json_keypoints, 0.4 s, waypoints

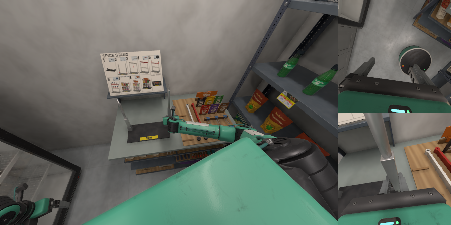R 625 -273 1014, 79 -24 -56, -29 -96 -1, 22. L 344 439 1022, 0 0 -100, 0 -100 0, 110. Base. Head -26 49. Camera 125 -33 1688, 59 -29 -75, -43 -90 0
{"right": {"points": [529.4, -244.1, 1080.9, 630.7, -252.6, 1013.9, 618.6, -292.6, 1013.6]}, "left": {"points": [343.8, 438.6, 1141.5, 343.6, 373.7, 1021.5, 343.5, 503.7, 1021.6]}, "base": [0.0, 0.0, 0.000], "head": [-0.447, 0.850]}

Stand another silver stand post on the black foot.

{"right": {"points": [550.4, -222.1, 1060.1, 653.0, -242.2, 1000.3, 647.2, -261.4, 1000.2]}, "left": {"points": [343.5, 438.4, 1141.3, 343.5, 373.6, 1021.3, 343.4, 503.6, 1021.4]}, "base": [-0.6, 0.2, -0.001], "head": [-0.445, 0.852]}
